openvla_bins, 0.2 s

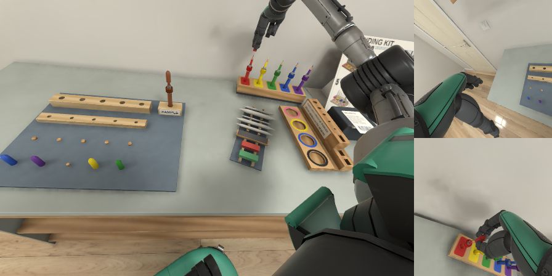R 187 -351 609, -15 64 75, 20 -72 66, 5, tips 16 36 124, 24 56 126, 6 56 126, -10 43 56, -22 42 51. L -441 -156 -33, -12 64 76, 75 55 -36, 96, tips 15 12 123, 21 -106 124, 4 -106 125, -13 -107 122, -28 -104 102. Base. Head -32 39. Camera 1214, 11 -64 -76

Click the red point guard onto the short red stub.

129 128 129 128 128 130 0 128 128 128 128 128 128 128 128 128 128 128 128 128 128 128 128 128 128 128 128 128 255 128 128 128 128 128 128 128 128 128 128 128 128 128 128 128 128 128 128 128 128
